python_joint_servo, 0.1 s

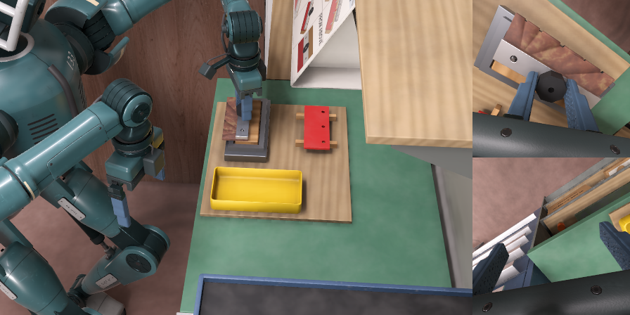R joints 121 39 -94 107 -62 98 -111, 392 -141 162, 0 0 -100, 0 100 0, 110. L joints 115 54 -103 110 -73 92 -85, 418 234 78, 0 0 -100, -65 76 0, 33. Torso joints 253. Base. Camera 895 -820 1049, -31 65 -69, 91 41 -2
right.servo_j([2.113, 0.686, -1.636, 1.859, -1.087, 1.716, -1.946])
right.gripper.move(0.110)
left.servo_j([2.010, 0.944, -1.794, 1.925, -1.279, 1.610, -1.476])
left.gripper.move(0.033)
torso.move(0.253)
base.move(0.000, 0.000, 0.000)

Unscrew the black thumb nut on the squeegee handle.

left.servo_j([2.048, 0.941, -1.843, 1.929, -1.266, 1.583, -0.968])
left.gripper.move(0.000)
